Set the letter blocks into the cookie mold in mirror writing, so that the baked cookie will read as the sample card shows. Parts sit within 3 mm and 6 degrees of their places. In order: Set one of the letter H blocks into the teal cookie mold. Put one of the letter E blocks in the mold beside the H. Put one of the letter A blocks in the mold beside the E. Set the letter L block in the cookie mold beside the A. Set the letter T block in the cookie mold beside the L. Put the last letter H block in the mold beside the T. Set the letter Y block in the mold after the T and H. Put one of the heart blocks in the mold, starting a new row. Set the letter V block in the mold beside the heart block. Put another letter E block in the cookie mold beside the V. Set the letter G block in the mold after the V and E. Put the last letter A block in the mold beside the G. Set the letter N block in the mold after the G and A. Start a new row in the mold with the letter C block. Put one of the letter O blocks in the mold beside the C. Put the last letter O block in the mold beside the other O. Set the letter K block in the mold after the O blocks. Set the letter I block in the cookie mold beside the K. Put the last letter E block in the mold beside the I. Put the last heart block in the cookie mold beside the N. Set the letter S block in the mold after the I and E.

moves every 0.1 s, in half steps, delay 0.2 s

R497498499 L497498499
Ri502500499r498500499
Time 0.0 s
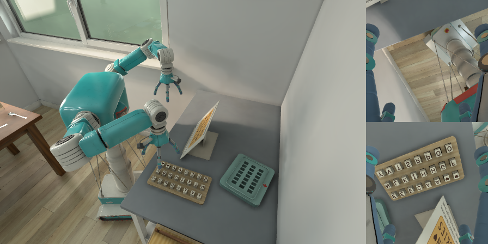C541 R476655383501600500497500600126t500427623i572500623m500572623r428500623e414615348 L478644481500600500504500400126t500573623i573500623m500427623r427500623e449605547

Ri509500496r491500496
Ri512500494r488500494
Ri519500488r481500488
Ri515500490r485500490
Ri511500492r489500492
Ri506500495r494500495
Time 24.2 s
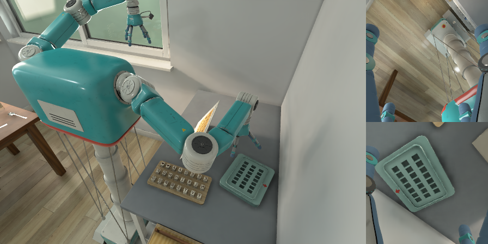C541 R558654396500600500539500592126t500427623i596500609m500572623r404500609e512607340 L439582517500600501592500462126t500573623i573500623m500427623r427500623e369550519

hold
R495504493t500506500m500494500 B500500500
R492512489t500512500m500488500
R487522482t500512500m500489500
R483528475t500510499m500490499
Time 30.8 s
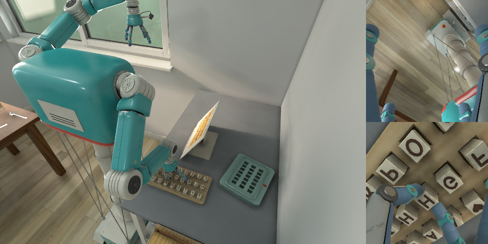C541 R483717398500600500539500592020t500483623i594500610m500517624r406500610e451640337 L439583517500600500592500462126t500573623i573500623m500427623r427500623e369550519

R509448497500516498500t500503499r499500499
R521440495500530498500i501500499e478496501
R538456491500536498500r499500499e485506508
R554478488501538496500
R569484484501538496500
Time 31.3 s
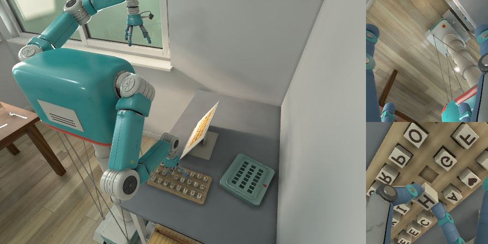C541 R488706397501600501555499584019t500484623i591500613m500516624r407500612e449638336 L439582517500600500592500462126t500573623i573500623m500427623r427500623e369550519

R580480482501538496500
R584484480501538496500
R584494480501538496500
R584498480499538496500
R584500480499538496500
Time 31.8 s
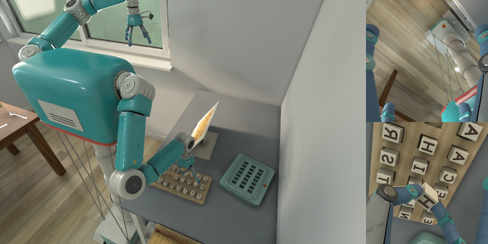C541 R506702392504600501578496562019t500484623i592500613m500516624r408500612e453642339 L439583517500600500592500462126t500573623i573500623m500427623r427500623e369550519

R584500480501538496500
R584498480501536496500
R584498482501536496500
R584498482501538496500
R584498480501538496500
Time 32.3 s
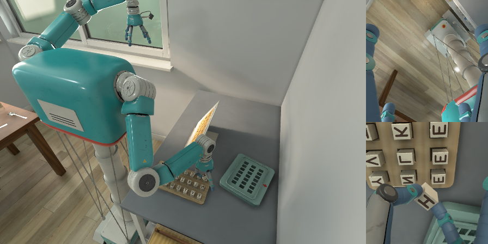C541 R531703387507600499596493528019t500484623i592500613m500516624r408500612e468649346 L439582517500600500592500462126t500573623i573500623m500427623r427500623e369550519

R584498480499538496500
R584498480499538496500
R584498480501536496500
R584498480501536496500
R584498480499538496500
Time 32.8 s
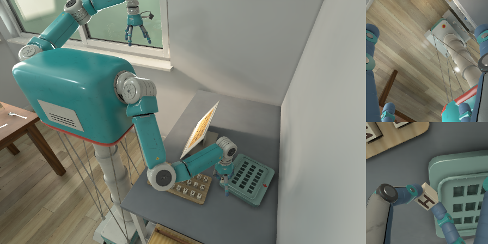C541 R554703382509600497599491493019t500484623i592500613m500516624r408500612e483652354 L439583517500600500592500462126t500573623i573500623m500427623r427500623e369550519

R584498480499538496500
R582498482501538494500
R573498483501536494500
R563502485499536496500
R546510489499538496500
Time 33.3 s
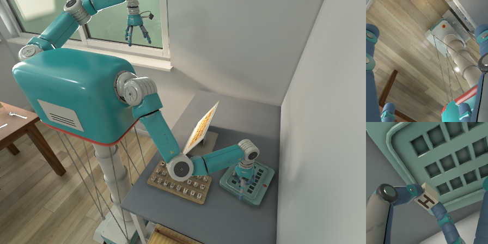C541 R574703377511599494592488462019t500484623i592500613m500516624r408500612e496651362 L439583517500600500592500462126t500573623i573500623m500427623r427500623e369550519

R529520494501536496500
R512524498501522496500
R502522498
hold
R498502498
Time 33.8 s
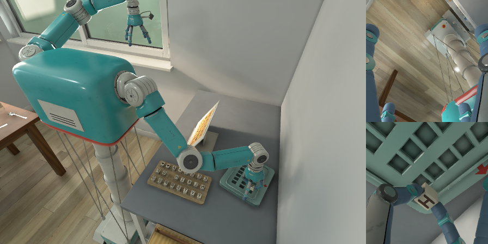C541 R583707375511599492578486439019t500484623i592500613m500516624r408500612e505650370 L439583517500600500592500462126t500573623i573500623m500427623r427500623e369550519

hold
hold
R498506502500500502500
R496512501502500502500
hold
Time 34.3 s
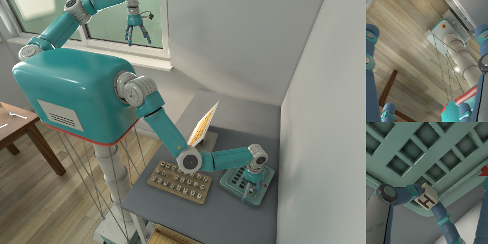C541 R583709375511599491578486439019t500484623i592500613m500516624r408500612e505650370 L439583517500600500592500462126t500573623i573500623m500427623r427500623e369550519

hold
hold
R498504498
R496510497
R496510499502500502500
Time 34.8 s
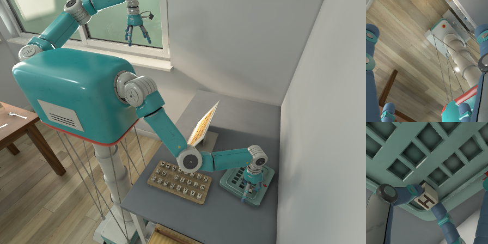C541 R582711375510599492578487439019t500484623i592500613m500516624r408500612e505650371 L439583517500600500592500462126t500573623i573500623m500427623r427500623e369550519

R498504500503500505500
R503504496510500514500
R507506495515500520500
R505504497512500514500
hold
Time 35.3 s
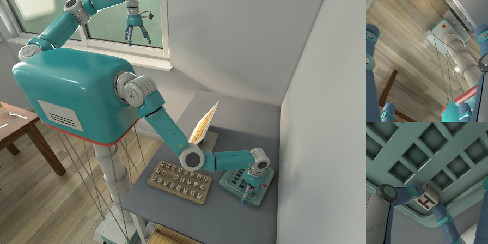C541 R582713375503600497579495438019t500484623i592500613m500517624r408500612e507649372 L439582517500600500592500462126t500573623i573500623m500427623r427500623e369550519

hold
hold
hold
hold
Rt500501500i501500499m500499500r499500499
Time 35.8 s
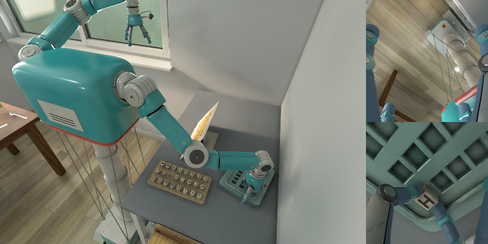C541 R583714375500600501579501438019t500484623i592500613m500517624r408500612e511646373 L439582517500600500592500462126t500573623i573500623m500427623r427500623e369550519

Rt500501500i501500500m500500501r499500500
Rt500498500m500501500
Rt500497500i501500499m500503500
Rt500495500i500500501m500504499r500500501
Rt500497500i500500501
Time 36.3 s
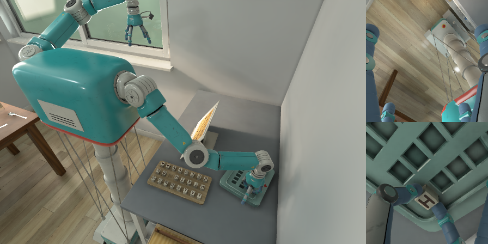C541 R583714375500600501579501438022t500483624i591500613m500518624r408500612e511646373 L439583517500600500592500462126t500573623i573500623m500427623r427500623e369550519

Ri502500498r498500498
Ri504500497m500501500r497500497
R500488500r497500497
R500472500i503500497r494500495
R496462499500492500500m500499500
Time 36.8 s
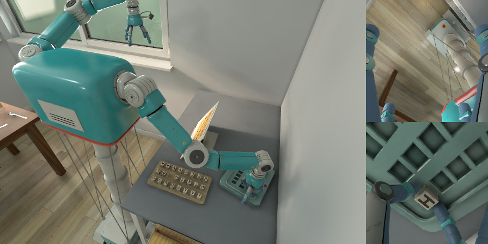C541 R583714375500600501579501438029t500479623i594500611m500521624r409500613e511647373 L439583517500600500592500462126t500573623i573500623m500427623r427500623e369550519

R492464501500478500500
R483472504500466500500i501500499r498500498
R475480506500462502500
R466486509500462502500
R460492512502462500500
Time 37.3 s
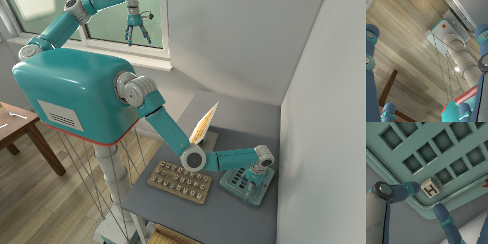C541 R579706376500600500590500457028t500479623i596500608m500520624r404500609e507647368 L439583517500600500592500462126t500573623i573500623m500427623r427500623e369550519

R454498513502462500500
R454498513502462500500
R456498512500462500500
R456498514500462500500
R456498514502464500500
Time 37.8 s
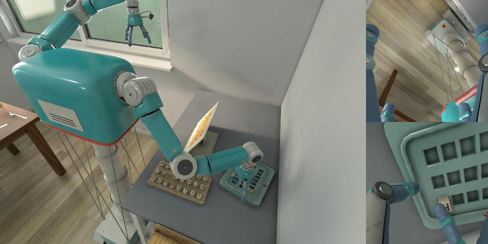C541 R569705379500600500599500487028t500479623i596500608m500520624r404500608e499650362 L439583517500600500592500462126t500573623i573500623m500427623r427500623e369550519

R454498513502464502500
R454498511500462502500
R454498513500462500500
R456498514502462500500
R456498514502462500500
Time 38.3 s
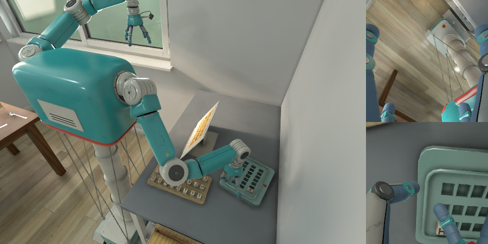C541 R557705383499600500597501522028t500479623i596500608m500520624r404500608e491650356 L439583517500600500592500462126t500573623i573500623m500427623r427500623e369550519

R454498513500462500500
R454498511500462500500
R456498512500462500500
R456498514502464502500
R456504514502464502500
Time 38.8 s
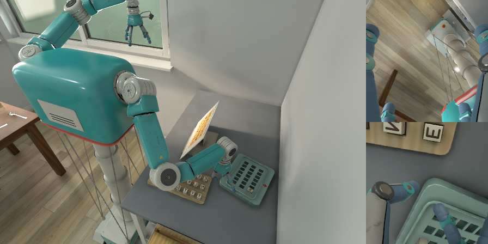C541 R545705386500600500584500555028t500479623i596500608m500520624r404500608e483649349 L439583517500600500592500462126t500573623i573500623m500427623r427500623e369550519

R456514514502462500500
R456522512500462500500
R462524511500462500500
R471524508500462500500
R481522505502462500500e495496495
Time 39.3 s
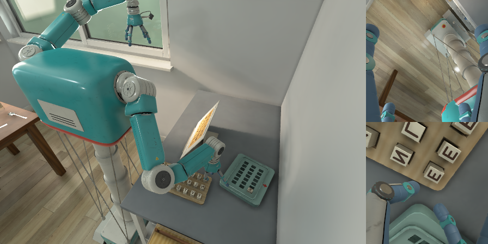C541 R533709390500600500560500580028t500479623i596500608m500520624r404500608e478646345 L439583517500600500592500462126t500573623i573500623m500427623r427500623e369550519

R490516502502472500500e498498498
R494508499500486500500
hold
hold
hold
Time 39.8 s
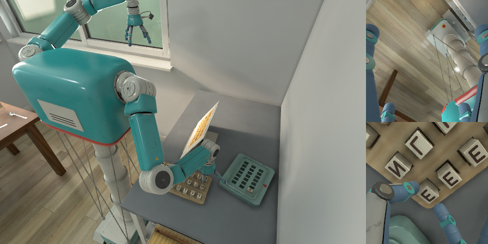C541 R529713391500600500538500592028t500479623i596500608m500520624r404500608e477645343 L439583517500600500592500462126t500573623i573500623m500427623r427500623e369550519

hold
R501504504
R501510506
R499514504
R500516500
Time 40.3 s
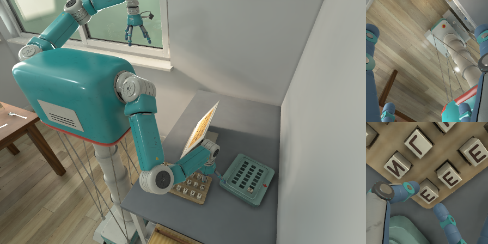C541 R530714392500600500539500592028t500479623i596500608m500520624r404500608e477645344 L439582517500600500592500462126t500573623i573500623m500427623r427500623e369550519

R500512498
hold
hold
hold
hold
Rt500505500m500495500
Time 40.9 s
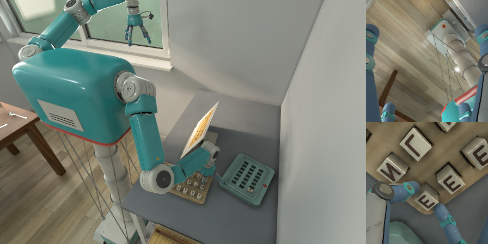C541 R530717392500600500539500592028t500479623i596500608m500520624r404500608e477647345 L439583517500600500592500462126t500573623i573500623m500427623r427500623e369550519

Rt500506500m500494500
Rt500502499m500497499
Rt500502499i499500501m500496499r502500502
R498494500t500503499i498500502
R498482500r503500502
R500466500500502500500i498500502r501500501
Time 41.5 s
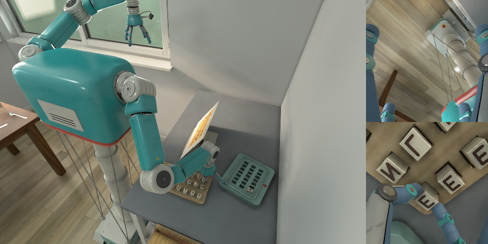C541 R530717392500600500539500592021t500483623i596500608m500517623r404500609e477647345 L439583517500600500592500462126t500573623i573500623m500427623r427500623e369550519

R506452499500516498500i498500502r501500501
R513446496500530498500t500502499m500496498r501500501
R521458493500538498500r501500500
R529472494501538496500
R540482492501538496500m500497499r501500500
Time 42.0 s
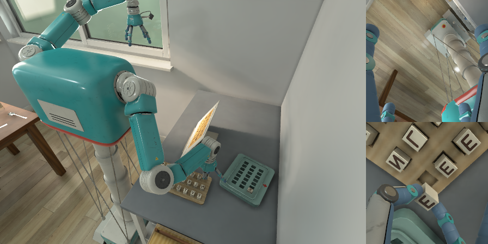C541 R531708392501600500549499587019t500484623i593500611m500517624r406500611e477645343 L439583517500600500592500462126t500573623i573500623m500427623r427500623e369550519

R546484491501538496500
R548490489501538496500
R548496489501538496500
R548498489501538496500
R548498491501538496500
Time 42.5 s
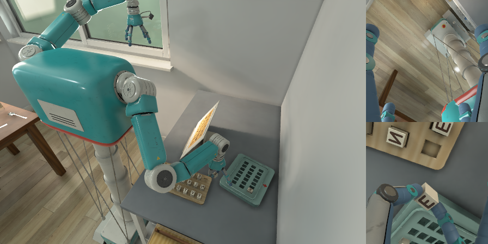C541 R542703390504600500576497565019t500484623i593500612m500516624r408500611e480648347 L439583517500600500592500462126t500573623i573500623m500427623r427500623e369550519

R548498491499538496500
R546498489499536496500
R546498489501536496500
R548498489501538496500
R548498491501538496500
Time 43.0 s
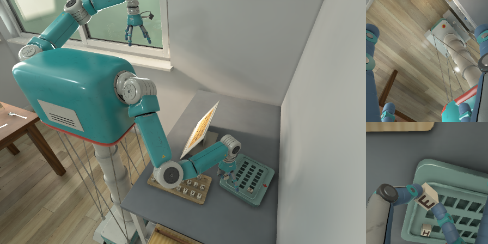C541 R555703387507600499594494534019t500484623i593500612m500516624r408500612e486651354 L439583517500600500592500462126t500573623i573500623m500427623r427500623e369550519

R548498489501538496500
R548498489501538496500
R548496489499538496500
R546498491499536496500
R548498489501536496500
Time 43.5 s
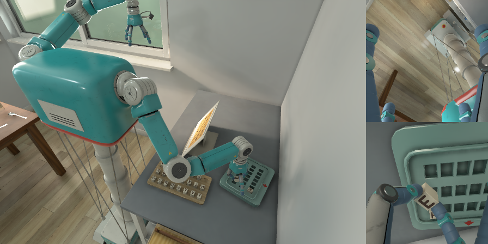C541 R568703384509600497600491499019t500484623i593500612m500516624r408500612e494652361 L439583517500600500592500462126t500573623i573500623m500427623r427500623e369550519

R548498489501538496500
R546498491501538496500
R542498490501538494500
R536502491501538494500
R525510494499538496500
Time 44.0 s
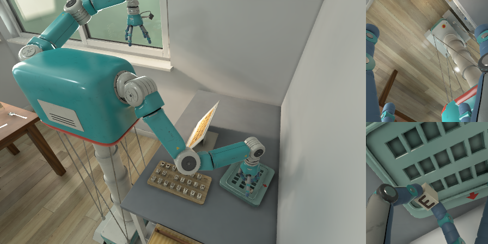C541 R581704381510599494592488462019t500484623i593500612m500516624r408500612e505650370 L439583517500600500592500462126t500573623i573500623m500427623r427500623e369550519

R515520496498534498500
R506528499500522498500
R502528498500508498500
R498518498
hold
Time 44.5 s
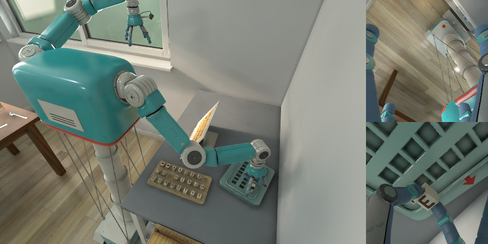C541 R587708380510599491578486439019t500484623i593500612m500516624r408500612e509650376 L439583517500600500592500462126t500573623i573500623m500427623r427500623e369550519

hold
hold
hold
R496506497
R494512497
R494512499502500502500
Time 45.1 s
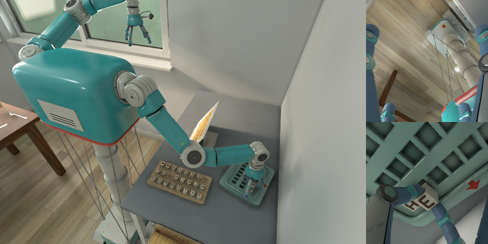C541 R586710380511599491577486438019t500484623i593500612m500516624r408500612e509650376 L439583517500600500592500462126t500573623i573500623m500427623r427500623e369550519

R498506502503500505500
R504504499510500512500
R507506495515500518500
R505502497512500514500
hold
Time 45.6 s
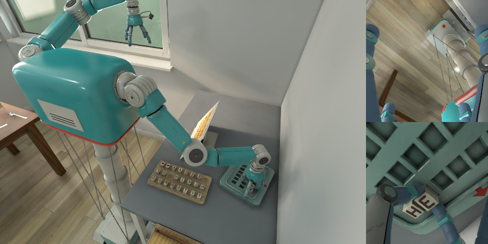C541 R586714380505600496578494438019t500484623i593500612m500517624r408500612e511649377 L439583517500600500592500462126t500573623i573500623m500427623r427500623e369550519

hold
R498498498500500500500
hold
R500498500
hold
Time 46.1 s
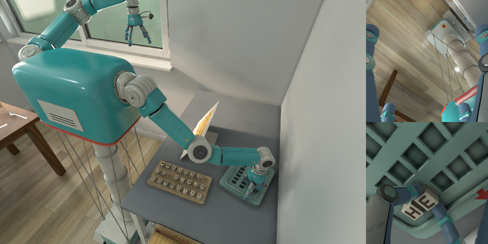C541 R586714380500600500578500438019t500484623i593500612m500517624r408500612e515646379 L439583517500600500592500462126t500573623i573500623m500427623r427500623e369550519

hold
hold
hold
R498496500
hold
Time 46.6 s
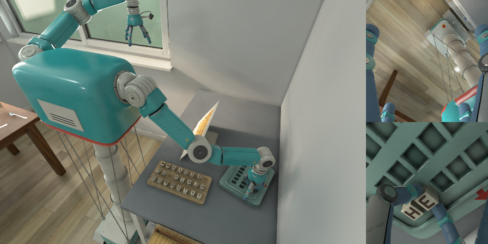C541 R586714380500600500578500438019t500484623i593500612m500517624r408500612e515645379 L439583517500600500592500462126t500573623i573500623m500427623r427500623e369550519

hold
hold
Rt500501500m500498499
R500498500t500499500m500499500
Rt500498500m500502500
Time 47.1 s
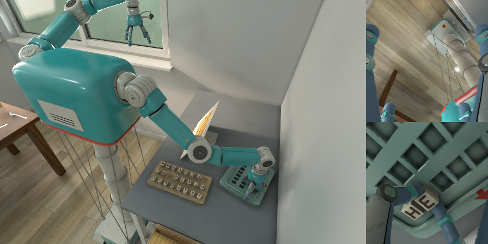C541 R586714380500600500578500438019t500484623i593500612m500517624r408500612e515646379 L439583517500600500592500462126t500573623i573500623m500427623r427500623e369550519

Rt500497500m500503500
Rt500496500m500504500
Rt500497500i501500499r499500499
Ri502500498m500502500r497500498
Ri503500498
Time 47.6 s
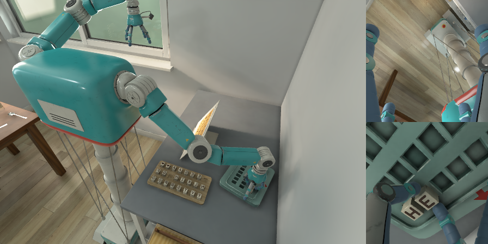C541 R586714380500600500578500438028t500479623i593500611m500521624r408500611e515646379 L439583517500600500592500462126t500573623i573500623m500427623r427500623e369550519

R498488500
R498472500r498500499
R496464499500492500500i501500499
R490464499500478500500
R480472501502466502500
R467480503502462502500
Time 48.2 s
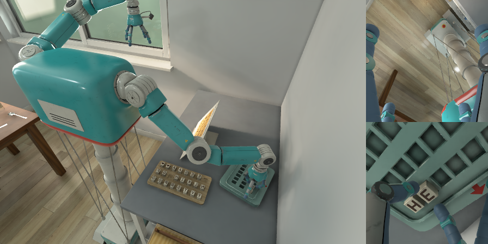C541 R586709380501600500581499441029t500479623i594500610m500521624r404500608e513646376 L439583517500600500592500462126t500573623i573500623m500427623r427500623e369550519

R454486507500462500500
R444492510500462500500
R438498511502462502500
R436498511502462502500
R435498513500462500500
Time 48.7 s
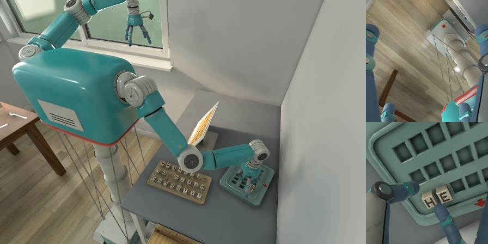C541 R576705382500600500595499469029t500479623i595500610m500521624r404500608e504650369 L439583517500600500592500462126t500573623i573500623m500427623r427500623e369550519

R433498514500462500500
R429498516502462502500
R427498517502462502500
R426498519502462500500
R426498519500462500500e447506478
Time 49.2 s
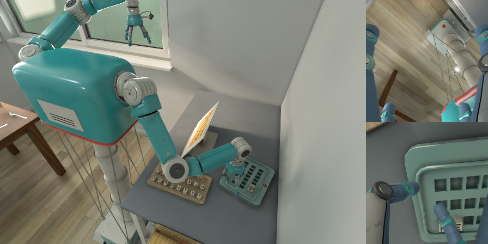C541 R559705385500600500600500504029t500479623i595500610m500521624r404500609e490654361 L439583517500600500592500462126t500573623i573500623m500427623r427500623e369550519

R424498521500462500500
R422498523502464502500
R420498524502464502500
R418498524500462500500
R415498526500462500500
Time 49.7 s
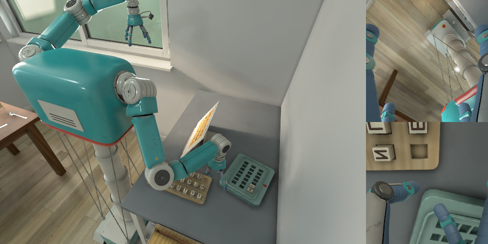C541 R536705392500600500591500542029t500479623i595500610m500521624r404500609e473654353 L439583517500600500592500462126t500573623i573500623m500427623r427500623e369550519

R413498527502462502500
R413502529502462502500
R411512529500462500500
R415518530500462500500
R423520527502464500500
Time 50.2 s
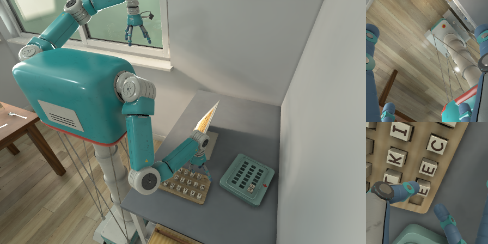C541 R516705399500600500573500569029t500479623i595500610m500521624r404500609e463652348 L439583517500600500592500462126t500573623i573500623m500427623r427500623e369550519

R438522521502464502500
R457524514500462502500
R476518509500470500500
R491508503500486500500e498500500
hold
